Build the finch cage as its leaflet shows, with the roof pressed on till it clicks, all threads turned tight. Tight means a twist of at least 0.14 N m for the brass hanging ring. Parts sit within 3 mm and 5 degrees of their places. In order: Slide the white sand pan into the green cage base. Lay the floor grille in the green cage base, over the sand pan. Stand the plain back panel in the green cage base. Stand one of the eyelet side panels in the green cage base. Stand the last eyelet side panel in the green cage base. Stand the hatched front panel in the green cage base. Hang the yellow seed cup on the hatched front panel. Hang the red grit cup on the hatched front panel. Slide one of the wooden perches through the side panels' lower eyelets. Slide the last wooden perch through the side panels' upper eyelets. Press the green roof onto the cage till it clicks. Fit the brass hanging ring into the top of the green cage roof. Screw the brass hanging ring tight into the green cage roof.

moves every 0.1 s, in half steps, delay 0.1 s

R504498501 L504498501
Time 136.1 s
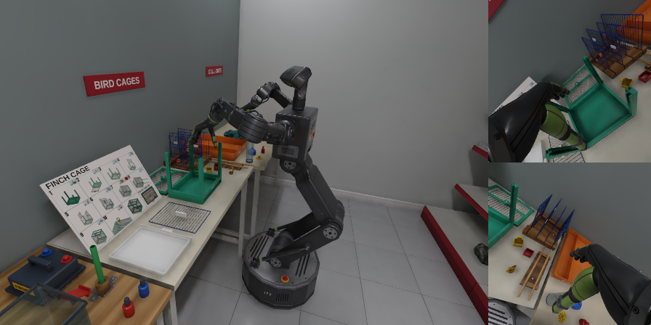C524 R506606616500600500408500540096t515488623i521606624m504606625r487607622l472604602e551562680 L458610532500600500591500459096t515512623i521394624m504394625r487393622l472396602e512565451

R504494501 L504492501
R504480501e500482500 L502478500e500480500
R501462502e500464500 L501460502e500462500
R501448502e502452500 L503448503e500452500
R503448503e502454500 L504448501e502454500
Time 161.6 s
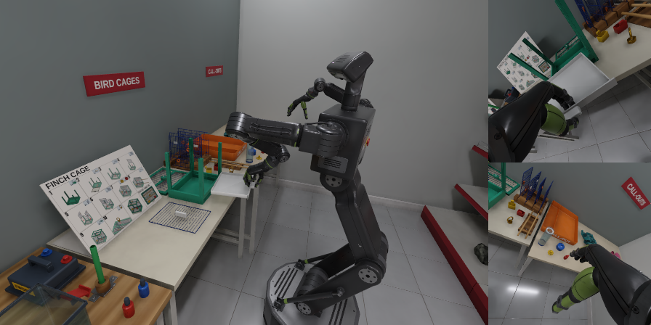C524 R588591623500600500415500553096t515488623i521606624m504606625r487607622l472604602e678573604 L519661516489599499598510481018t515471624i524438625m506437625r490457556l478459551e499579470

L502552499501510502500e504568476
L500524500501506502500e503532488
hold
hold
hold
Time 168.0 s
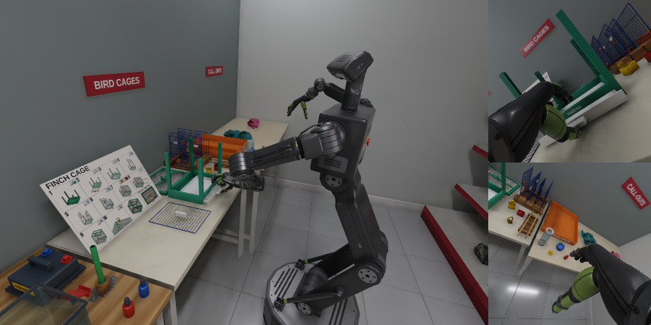C524 R588591623500600500415500553096t515488623i521606624m504606625r487607622l472604602e678573604 L473668528432571520568571481058t515490625i524417626m506417626r490459566l479460559e503605458

L472498504
L483498502
hold
hold
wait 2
L516478493
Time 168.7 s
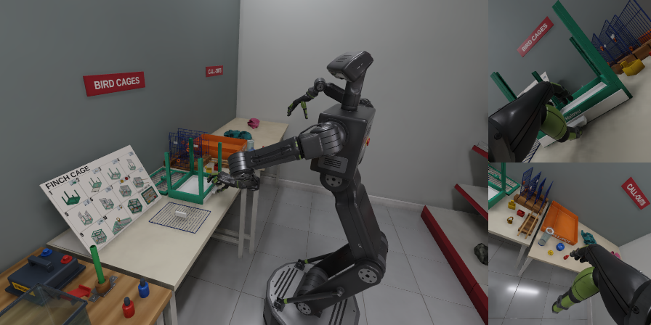C524 R588591623500600500415500553096t515488623i521606624m504606625r487607622l472604602e679573604 L469668529432571520568571481058t515490625i524417626m506417626r490459566l479460559e503604458

L529458488
L532442487e486470489
L527432488e484462490
L516414493e481450485
L505398497e482446481
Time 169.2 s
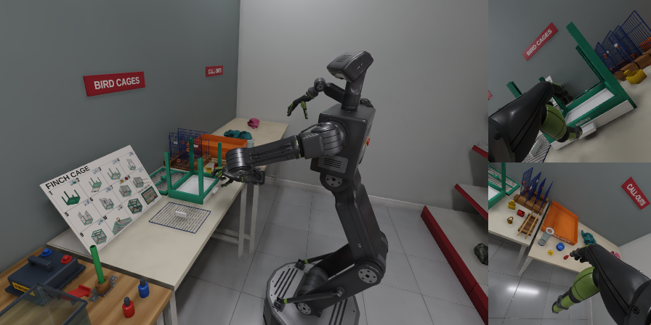C524 R588591623500600500415500553096t515488623i521606624m504606625r487607622l472604602e678573604 L476655527432571520568571481058t515490625i524417626m506417626r490459566l479460559e499596454

L499392498e483440477
L499390498e487442478
L499388498e489438479
L499390498e492440482
L500392498e495444485
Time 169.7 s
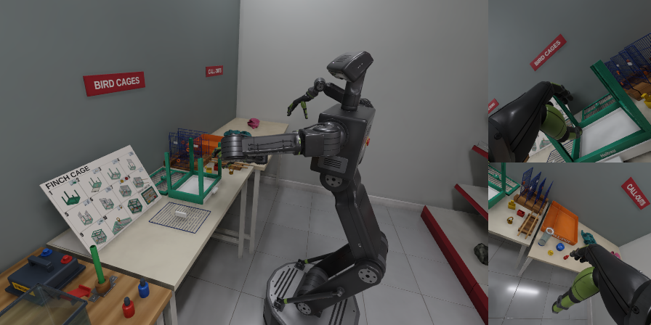C524 R588591623500600500415500553096t515488623i521606624m504606625r487607622l472604602e678573604 L476625527432571520568571480058t515490625i524417626m506417626r490459566l479460559e495579448

L500398498500498500500e496444489
L500420498
L499444498
L499470496
hold
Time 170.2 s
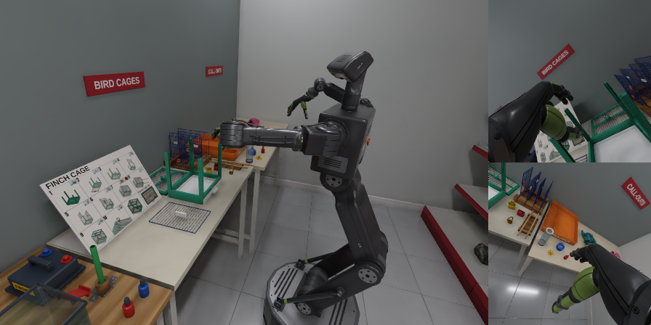C524 R588591623500600500415500553096t515488623i521606624m504606625r487607622l472604602e679573604 L476605527432571520568571481058t515490625i524417626m506417626r490459566l479460559e495570445

hold
hold
B504500500
B513499500
B526499501
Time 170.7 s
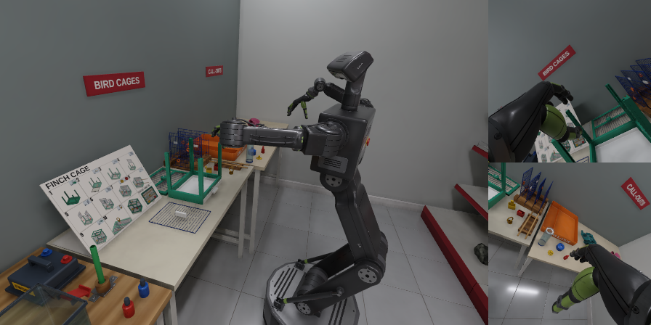C524 R587590624499600500415499553096t515488623i521606624m504606625r487607622l472604602e677573605 L475604528432570520568571481058t515490625i524417626m506417626r490459566l479460559e493570446

B537499502
B545499502
B548499502
B547500502
B540500501
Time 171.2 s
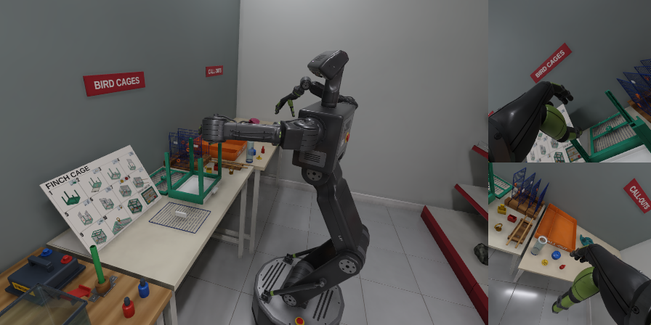C524 R565591638500600499415500553096t515488623i521606624m504606625r487607622l472604602e656573618 L454605541432571519568570481058t515490625i524417626m506417626r490459566l479460559e474570458

B529499501
L510492492 B516499500
hold
hold
hold
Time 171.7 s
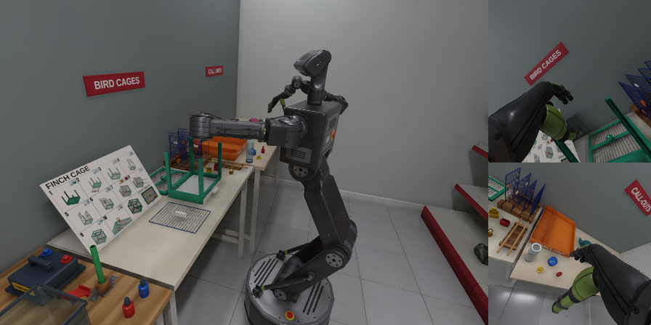C524 R559591641500600500415500553096t515488623i521606624m504606625r487607622l472604602e651573622 L448604544432571519568571481058t515490625i524417626m506417626r490459566l479460559e468570462

hold
hold
hold
hold
hold
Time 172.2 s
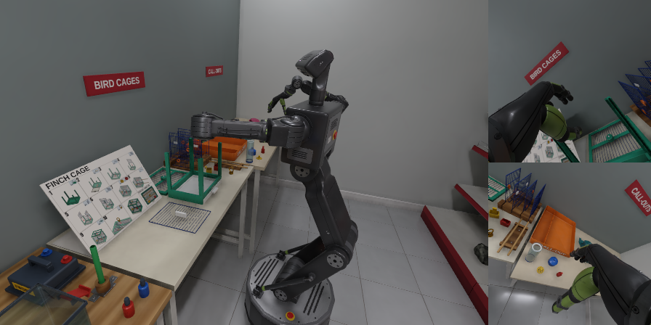C524 R558591642500600500415500553096t515488623i521606624m504606625r487607622l472604602e650573623 L447605545432571519568571481058t515490625i524417626m506417626r490459566l479460559e468570463

hold
hold
L495480476499512494500t500488500i500510500m500511500
L490462456499524487500t500487500i500512500m500512500
L488464436497528485500t500488500i500512500m500512500
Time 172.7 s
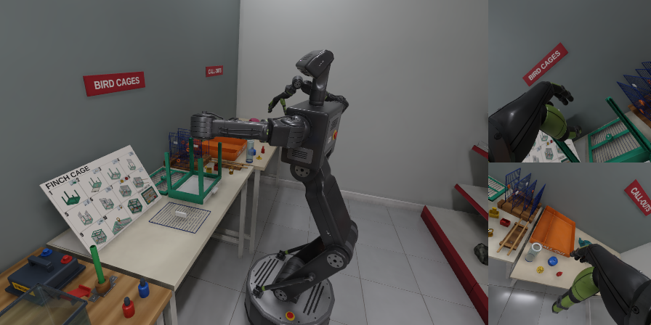C524 R559591642500600500415500553096t515488623i521606624m504606625r487607622l472604602e650573623 L447601541437574524569568475041t515481625i524425626m506425626r490459566l479460559e469567452

L489480425497530485500t501494499i500503499m500503499r500500499
L489492424497530487500t500498500i500503500m500502500r500501500
L489498425497530487500t501494498i499505499m500505498r500500499
L488502429495528486500t500501500i499500500m500501500r499500500
L488502429495528486500t500501500i500499500
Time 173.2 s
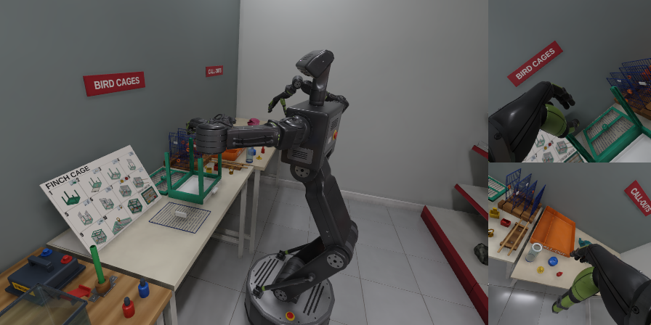C524 R559591641500600500415500553096t515488623i521606624m504606625r487607622l472604602e650573623 L444599522454582536568558454026t516473624i523432625m506432625r490460566l479460559e483567417

L490504430493528486500m500498501
L489504432493528486500i501500500
L490508436494528488500
L491512440494526490500
L491518442494526490500
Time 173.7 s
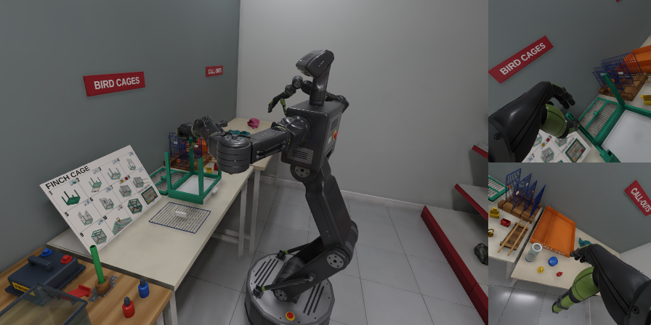C524 R559591641500600500415500553096t515488623i521606624m504606625r487607622l472604602e650573623 L442601505473588540560547435030t515475624i524431625m506430626r490460566l479460559e500572400

L490520444492526490500
L491526442490526491500
L492532439490530491500
L491546442488534489500
L493562451486538491500
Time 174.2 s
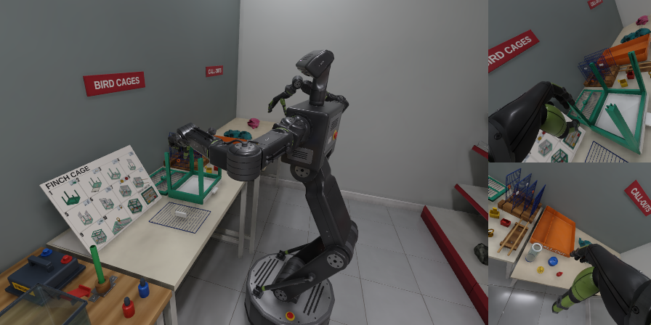C524 R559591641500600500415500553096t515488623i521606624m504606625r487607622l472604602e650573623 L439610489491593536544536418030t515476624i524431625m506430626r490460566l479460559e504573397

L495584462481544492500
L495606470477550493500
Re500502500 L496622474475552492500e429488557
L495626476475554494500e424496571
Re498500501 L493622476474554496500e426518579
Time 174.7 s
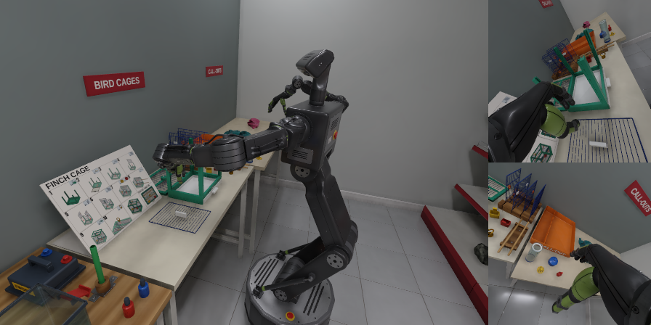C524 R559590641500600500415500553096t515488623i521606624m504606625r487607622l472604602e649573623 L438639480511598517505516401030t515476624i524431625m506430626r490460566l479460559e489571410

L497620477475552494500e435540583
L498598481481542495500
L499570485486530497500
L500538490490518500500
L501514494
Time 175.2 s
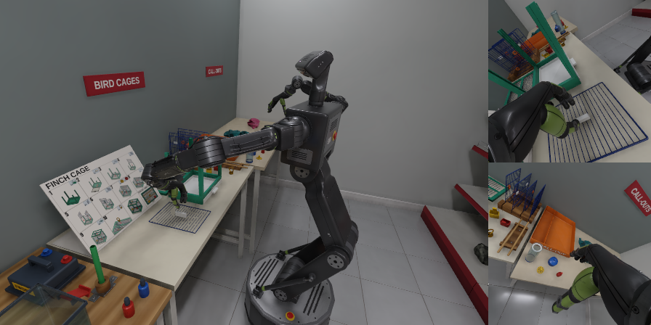C524 R558591641500600500415500553096t515488623i521606624m504606625r487607622l472604602e649573623 L438663475517598496472501404030t515476624i524431625m506430626r490460566l479460559e477580426

hold
L500498498500500500500
L500498500
hold
hold
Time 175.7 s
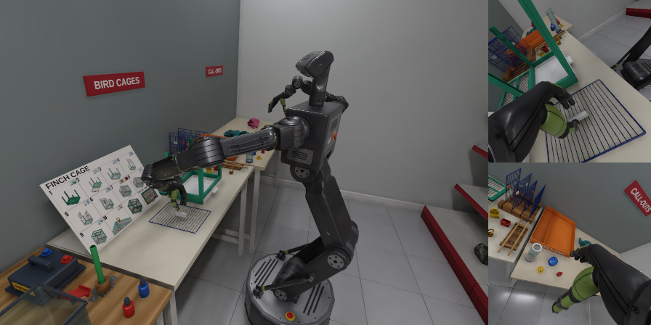C524 R559591641500600500415500553096t515488623i521606624m504606625r487607622l472604602e649573623 L438663475517598495471500404030t515476624i524431625m506430626r490460566l479460559e477581427

hold
L502520499500498500500
L502540500502496500500
L502546500e499536514
L500538500e501534513
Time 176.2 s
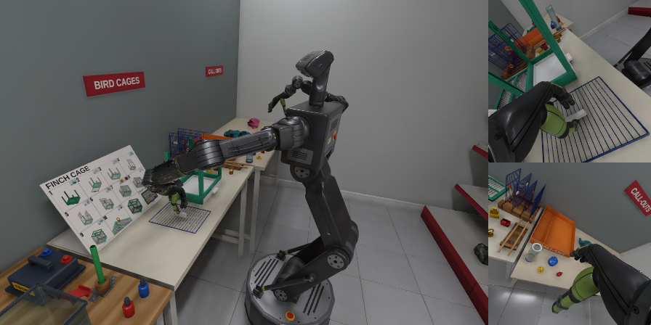C524 R559591641500600500415500553096t515488623i521606624m504606625r487607622l472604602e649573623 L438670475517598496473501404030t515475624i524431625m506430626r490460566l479460559e477585429

L500524498e503522507
hold
hold
L502496499
hold
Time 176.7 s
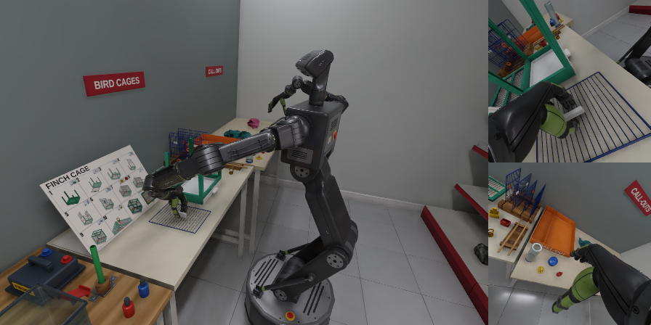C524 R559591641500600500415500553096t515488623i521606624m504606625r487607622l472604602e650573623 L437673475517599496473501404030t515476624i524431625m506430626r490460566l479460559e477588430

Lt500496500i500504500m500506500
hold
Lt500496500i500505500m500506499
Lt500496500i500505500m500506499
Li500505500m500505500
Lt500497500i500505500m500504500
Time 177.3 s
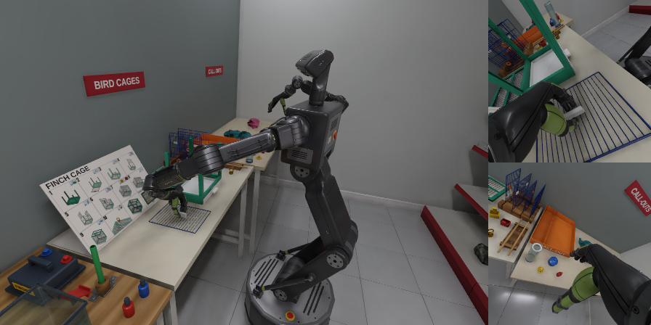C524 R559591641500600500415500553096t515488623i521606624m504606625r487607622l472604602e650573623 L437673475517599496473501404017t515470624i524437625m506439625r490460566l479460559e477588430

Lt500497500i500505500m500504500
Lt500496500i500505500m500505500
Lt499496500i500505500
Lt499496500i500505500m500499500
Lt500501500
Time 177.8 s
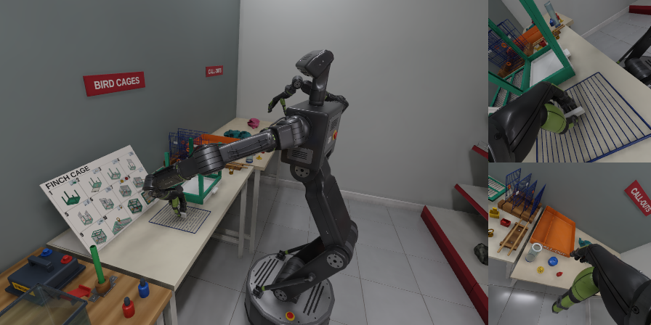C524 R559591641500600500415500553096t515488623i521606624m504606625r487607622l472604602e650573623 L437673475517599496473501404008t515467625i524444626m506444626r490460566l479460559e477588430

Lt501490497i498504498m500505498r500500499
Lt502481493i497508496m500510496r500500497l500500498
Lt503473489i497511494m499513494
Lt503475490i498512495r500500497l501500497
Lr500500497
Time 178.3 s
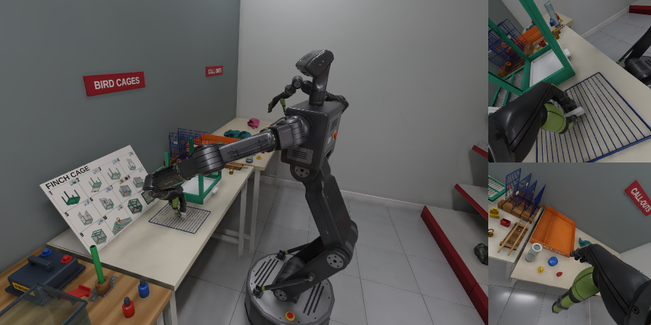C524 R559591641500600500415500553096t515488623i521606624m504606625r487607622l472604602e650573623 L437673475517599496473501404004t515465624i524445625m506445625r490460563l478460557e477588430

Ll501499498
Lr500500497l500500498
hold
Lr500499497l500500498
hold
Lr500499498l500499498
hold
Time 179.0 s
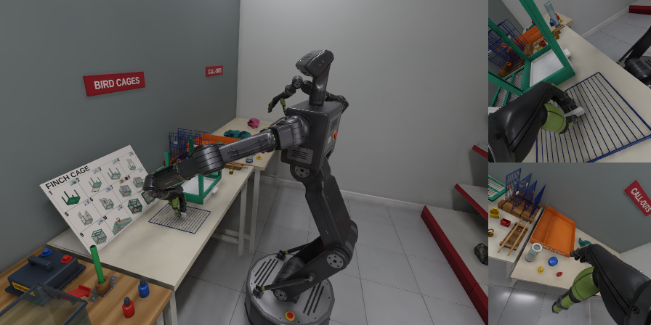C524 R559591641500600500415500553096t515488623i521606624m504606625r487607622l472604602e650573623 L437673475517599496473501404004t515465624i524446625m505445625r490459557l478459552e477588430

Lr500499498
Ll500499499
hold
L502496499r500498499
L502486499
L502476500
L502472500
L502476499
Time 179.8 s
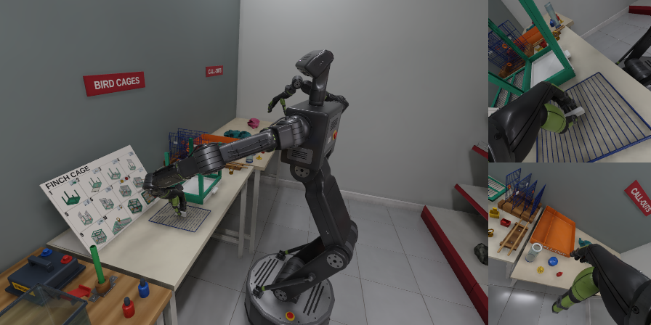C524 R559591641500600500415500553096t515488623i521606624m504606625r487607622l472604602e650573623 L438670475517599496473501404004t515465624i525446625m505445625r490457556l478458551e478586428

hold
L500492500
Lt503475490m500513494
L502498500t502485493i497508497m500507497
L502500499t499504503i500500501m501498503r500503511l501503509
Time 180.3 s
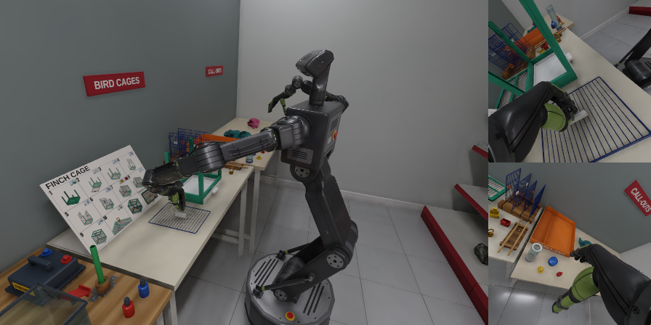C524 R559591641500600500415500553096t515488623i521606624m504606625r487607622l472604602e650573623 L437668475517599496473501404000t516455621i524449624m506451622r490457556l478458551e478585427

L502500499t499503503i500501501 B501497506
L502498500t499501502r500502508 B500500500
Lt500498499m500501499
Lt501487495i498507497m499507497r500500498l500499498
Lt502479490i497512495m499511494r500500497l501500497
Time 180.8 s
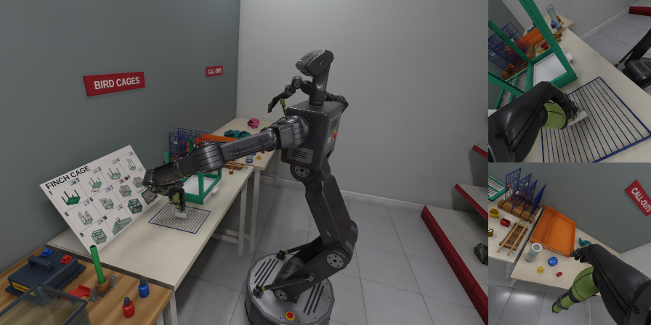C524 R559591642500600500415500553096t515488623i521606624m504606625r487607622l472604602e650573623 L438668476517599496472501404000t516458624i524449626m506450625r490460566l479461560e478585428

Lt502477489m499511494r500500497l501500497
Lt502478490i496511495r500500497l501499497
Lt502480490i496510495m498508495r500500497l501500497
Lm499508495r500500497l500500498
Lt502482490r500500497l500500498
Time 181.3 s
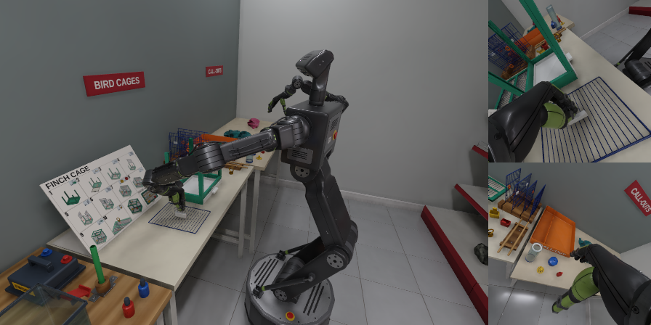C524 R559591641500600500415500553096t515488623i521606624m504606625r487607622l472604602e650573623 L438668475517599496473501404000t516454622i524449625m505452624r490460561l479461555e478585428

Lm500507496r500499497l500500498
Lt502485492i497510496l500499498
Lt502486492m501504498r499499498l500499498
Lt502487492r499499498
Li497509496l500499499
Lr500498499l500499499
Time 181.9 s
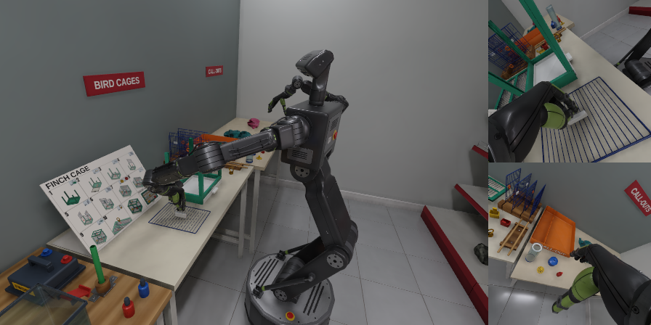C524 R559591641500600500415500553096t515488623i521606624m504606625r487607622l472604602e650573623 L438668475517599496473501404000t515450619i525450625m503456622r490458556l478459551e478585428

Lt501490493i498507497m501503498r500499500l500499500
L501498494500498500500t500501498i500499500m502495501r500501502l500501501
L500498492500496500500t498519503i502487502m502484503r500502506l500501503
Lt498528504i501477503m501476504l500501505
Lt497527505i501481502m500478504l501501504
Lt499514502i500490500m501488501r500500502
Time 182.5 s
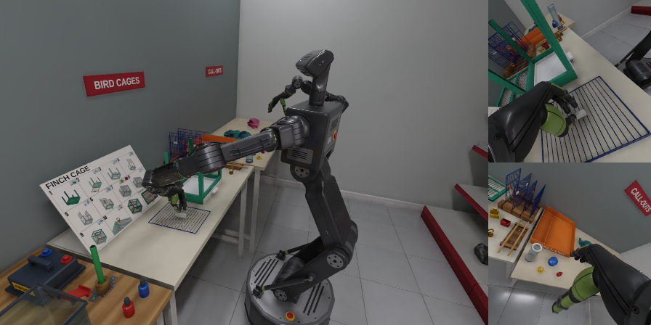C524 R559591641500600500415500553096t515488623i521606624m504606625r487607622l472604602e650573623 L437668474517599497474501403026t514473622i527431627m505434626r490459562l478460556e478585427

Li498498499r500500502l500500502
L502498499t501500501m501499500r500500502l500500502
L502502499i498501500r500500502
L502512499i499501500r500500502l501500502
L502520499i499501499r500500502
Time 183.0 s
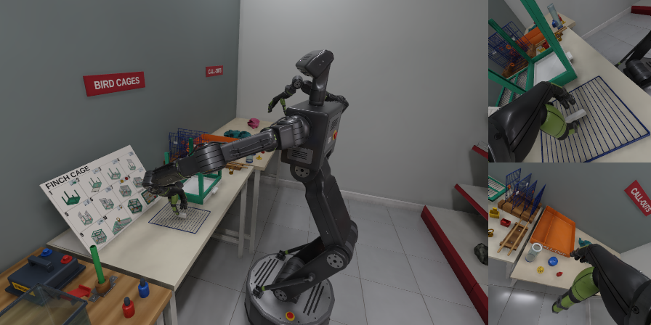C524 R559591641500600500415500553096t515488623i521606624m504606625r487607622l472604602e650573623 L438669474517599496474501403033t514477624i525429627m506430626r490460565l478460558e478586427

L500522498t501499500
L500518500l500501501
L502508500t501499501i500501500m500501500
hold
L502498499
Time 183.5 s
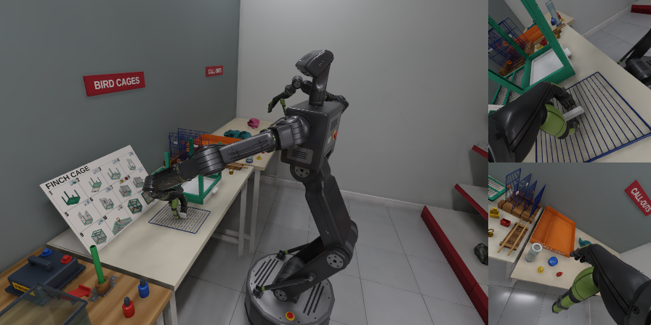C524 R559591641500600500415500553096t515488623i521606624m504606625r487607622l472604602e650573623 L438673474517599496474501403030t515476625i524431626m506431626r490460566l478461560e478588429

hold
Lt500494500i500506500m500506500
hold
Lt500494500i500506500m500506500
Lt500495500i499506500m500506500
Lt500495500i500506500m500506500
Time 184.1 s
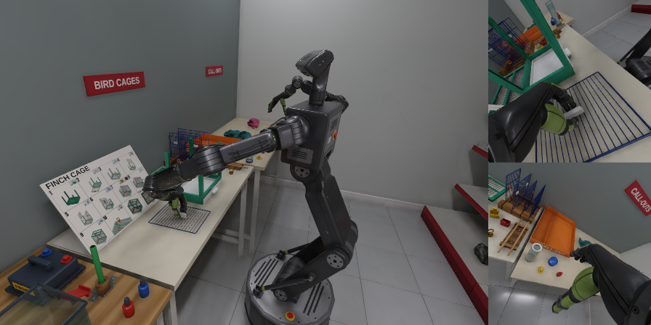C524 R559591641500600500415500553096t515488623i521606624m504606625r487607622l472604602e650573623 L438673474517599496474501403016t515469625i524438626m506438626r490460566l478461560e478588429

Lt500495500i500507500m500506500
Lt500494500i500507500m500506500
Lt500494499i500507499m500506499
Lt500492497i499505498m500504498l500500499
Lt502481493i497509496m500507495r500500497l501500498
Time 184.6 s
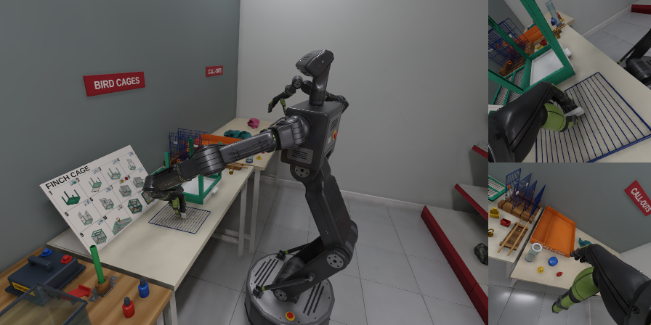C524 R559591641500600500415500553096t515488623i521606624m504606625r487607622l472604602e650573623 L438673474517599496474501403006t515466625i525445626m506445626r490460566l478461560e478588429

Lt503471487i496513494m499511493l501500497
Lt503471487i497514494m499513493r500500497
Lt504471487r500500497l501500497
Lr500500497
Li496514494r500500497l501499498
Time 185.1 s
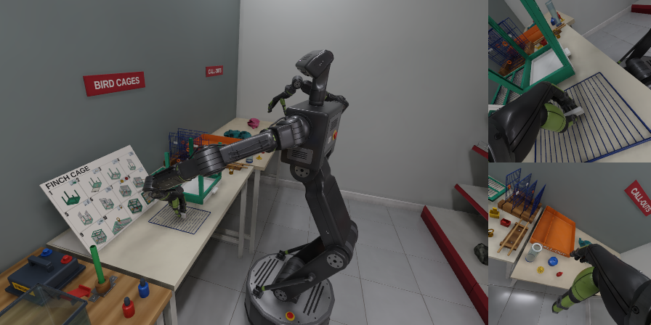C524 R559591641500600500415500553096t515488623i521606624m504606625r487607622l472604602e650573623 L438673474517599496474501403004t515464624i525445626m506444625r490460561l479461556e478588429

Lr500500497l500500498
hold
L500490500r500499497l500500498
L500472500
L500454500
L502450499r499499499l500499499
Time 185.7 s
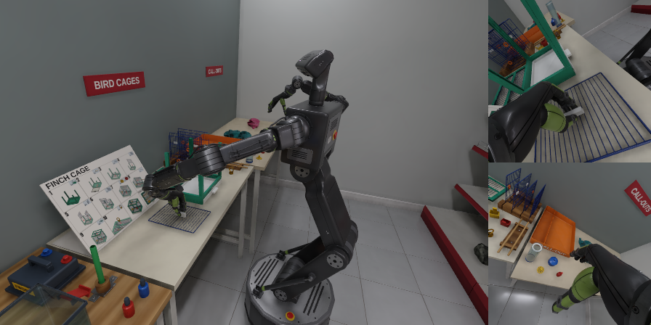C524 R558591641500600500415500553096t515488623i521606624m504606625r487607622l472604602e650573623 L437670474517599497474501403004t515464624i525445626m506444625r490459557l479461552e478586427

L502458499
L502476499
Li495515494r500499499l500499499
hold
hold
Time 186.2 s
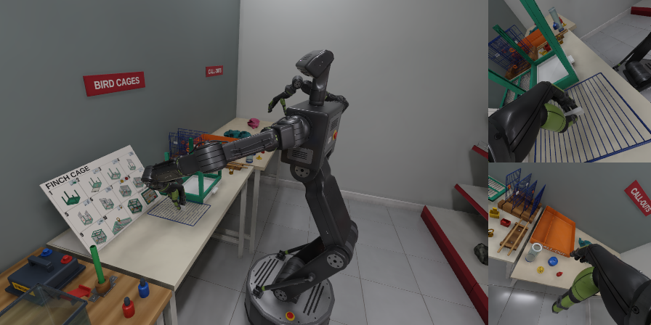C524 R559591641500600500415500553096t515488623i521606624m504606625r487607622l472604602e650573623 L438663474517599496474501403004t515464624i524445626m506444625r490458556l478459551e479584425

B500499501
B501496507
B502492518
B504486530
B506480541
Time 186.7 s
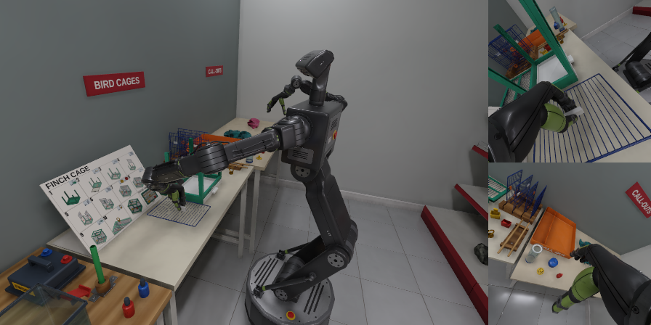C524 R554590642500600500413500550096t515488623i521606624m504606625r487607622l472604602e645573629 L439664471517599497478501403004t515464624i523445626m506444625r490458556l478459551e484584423

B507475551
B508472559
B510469566
B511466572
B512464577
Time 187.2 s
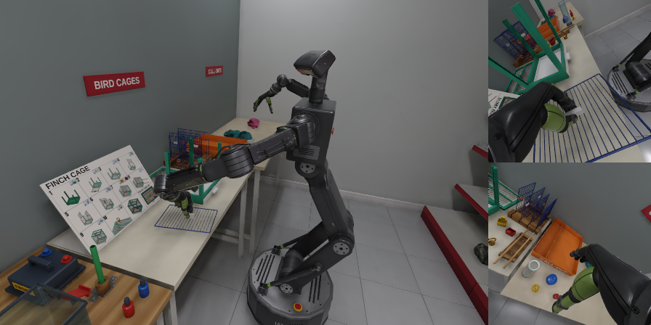C524 R530591648500600500405500530096t515488623i521606624m504606625r487607622l472604602e619573655 L453663456517599501499501400004t515464624i523445626m506444625r490458556l478459551e508584418

B512463579
B512463579
B512463578
B512465575
B511467570
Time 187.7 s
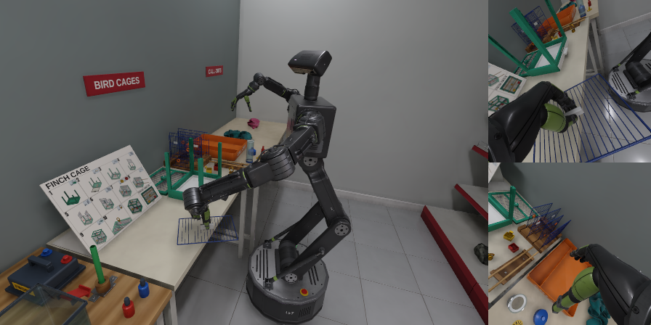C524 R494591647500600500400500501096t515488623i521606624m504606625r487607622l472604602e577573679 L476663441516599506528501404004t515464624i523445626m506444625r490458556l478459551e540584421

B509469565
B508473557
B507478548
B505482537
B503487527
